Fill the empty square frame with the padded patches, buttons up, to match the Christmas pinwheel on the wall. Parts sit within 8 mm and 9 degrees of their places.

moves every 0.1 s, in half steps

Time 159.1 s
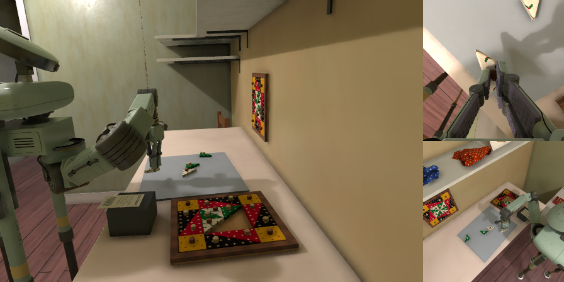C515 R442585503500600500585500447008e441544415

R577498424500508500500
R581500421500508500500e455512449
R579500422499508498500e453502456
R581500421498508499500e451488463
R582502421498508499500e456484472
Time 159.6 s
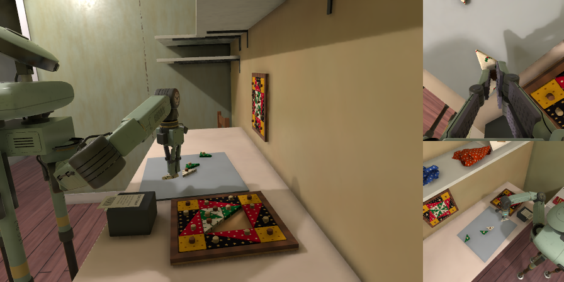C515 R463584483499600501581501441008e430549403

R582500421499508498500e468494478
R581500423499508498500
R581500423499508498500
R582500421499508498500
R581500421499508498500e496492501
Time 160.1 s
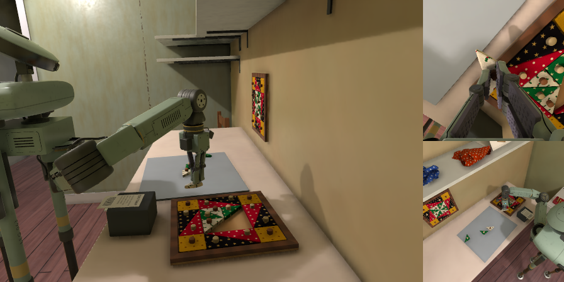C515 R485584462499600501576501435008e426550398

R581500423498508499500e496478507
R581500423498510499500e505484511
R580502426499508498500
R575506429499508498500
R567512438498508499500
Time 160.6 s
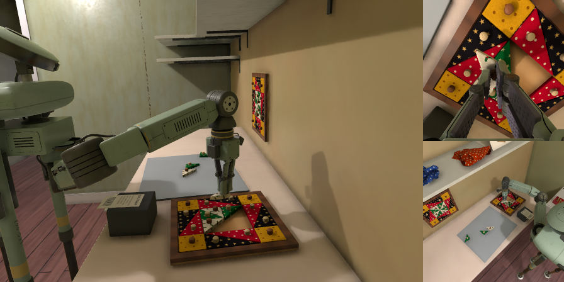C515 R505585441499600501570501429008e429549401

R554516452497508497500
R540518465499508496500
R520512483
R507504496
hold
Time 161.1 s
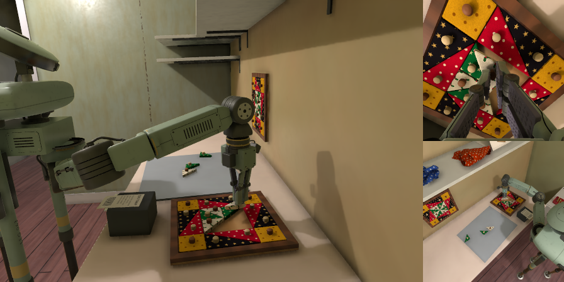C515 R514588433500600501567500425008e432551403

hold
hold
hold
R502516499
R502530499
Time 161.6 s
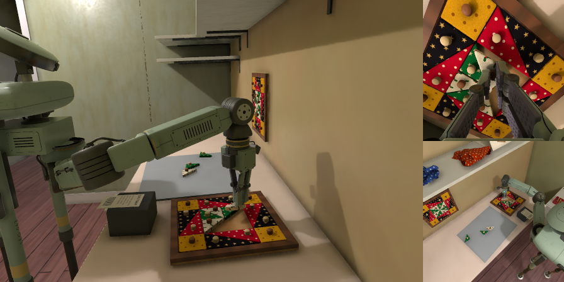C515 R514589433500600500567500426008e432551403

R502534499
R500528500
R498522501
R501516502
R502510506
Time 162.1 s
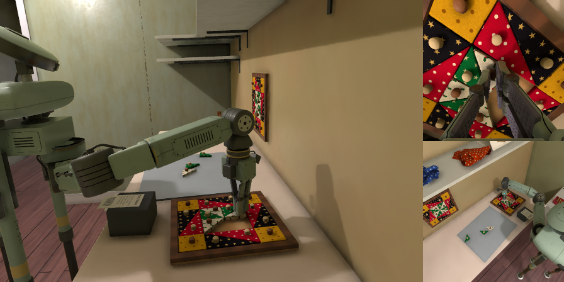C515 R514596434500600500567500426008e432554401

R501506510
R500502508
hold
hold
hold
R500500500500500500515
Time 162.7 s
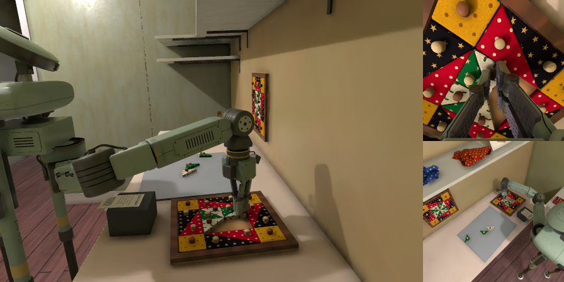C515 R514597435500600500567500426008e432554402

hold
hold
hold
hold
hold
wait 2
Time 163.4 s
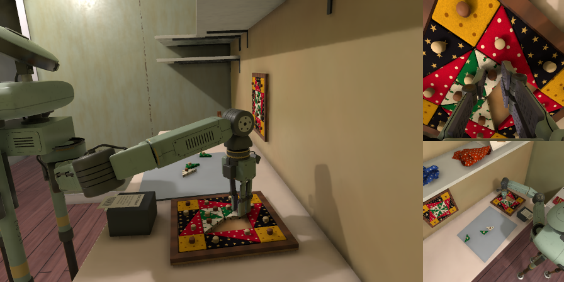C515 R514597435500600500567500426023e432554402

R500480500
R499462502
R494458514
R488468531500502500509
R480478552
